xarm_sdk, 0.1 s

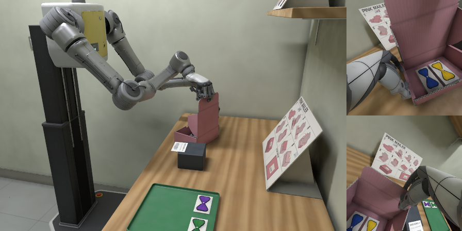R 651 0 1038, 16 -8 -98, 88 -44 18, 5, tips 17 35 122, 19 66 124, 6 46 80, -11 43 71. L 652 163 868, -16 -32 -93, -89 45 0, 18, tips 16 -26 119, 18 -73 120, 7 -47 78, -11 -43 70. Base. Camera 764 -1250 1430, -20 92 -35, 98 21 -1
right.set_servo_cartesian([651.2, -0.2, 1037.7, 169.8, -0.2, 63.2])
right.set_gripper_position(39)
right.move_thumb(17.1, 35.2, 122.2)
right.move_index(18.7, 65.9, 123.8)
right.move_middle(6.3, 46.4, 80.1)
right.move_ring(-10.7, 43.4, 71.5)
left.set_servo_cartesian([652.2, 162.9, 868.2, -179.9, -20.8, -116.9])
left.set_gripper_position(147)
left.move_thumb(16.0, -26.2, 119.2)
left.move_index(18.0, -73.3, 119.9)
left.move_middle(6.9, -47.3, 78.2)
left.move_ring(-10.9, -43.3, 69.9)
base.move(0.0, 0.0, 0.0)

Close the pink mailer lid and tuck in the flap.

right.set_servo_cartesian([653.2, 0.2, 1036.6, 169.9, -0.1, 63.2])
right.set_gripper_position(0)
right.move_thumb(17.6, 39.5, 121.1)
right.move_index(19.0, 61.7, 122.2)
right.move_middle(6.2, 47.1, 79.3)
right.move_ring(-10.7, 43.4, 69.9)
left.set_servo_cartesian([649.1, 161.8, 852.1, -180.3, -21.0, -116.8])
left.set_gripper_position(191)
left.move_thumb(14.9, -22.8, 122.2)
left.move_index(17.2, -77.8, 122.9)
left.move_middle(6.9, -47.4, 77.6)
base.move(-0.1, 0.0, 0.0)
